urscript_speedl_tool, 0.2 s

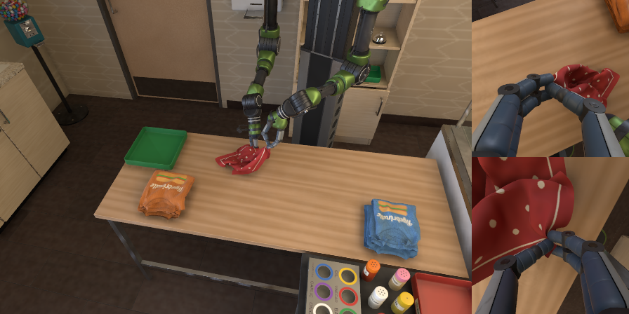R 28 1125 1127, -2 100 4, -14 -4 99, 0, tips 0 -4 141, 12 5 144, -12 6 145. L 88 968 969, -31 87 -37, -77 0 64, 0, tips 0 1 139, 12 -4 145, -12 0 143. Base. Camera 1190, -4 73 68, 100 6 0

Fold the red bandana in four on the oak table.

speedl(in_tool([0.010, 0.008, -0.074, 0.11, 0.07, -0.16]), a=5) # right
rq_move(255) # right
set_thumb([0.000, 0.000, 0.000]) # right
set_index([0.000, 0.000, 0.000]) # right
set_middle([0.000, 0.000, 0.000]) # right
speedl(in_tool([0.000, -0.010, -0.018, 0.00, 0.00, 0.00]), a=5) # left
rq_move(255) # left
set_thumb([0.000, 0.000, 0.000]) # left
set_index([0.000, 0.000, 0.000]) # left
set_middle([0.000, 0.000, 0.000]) # left
set_base([0.000, 0.000, 0.00])
